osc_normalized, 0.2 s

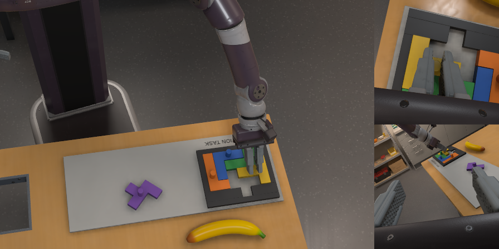R 274 -208 263, 50 86 -14, 84 -52 -18, 94. L 599 337 48, 58 -7 -81, -13 -99 -1, 13. Camera 1119 -121 1414, -44 21 -87, 34 94 6

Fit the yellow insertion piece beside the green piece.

[0.000, 0.000, 0.000, 0.000, 0.000, 0.000, -1.00, 0.000, 0.002, -0.020, 0.000, 0.000, 0.000, 1.00]
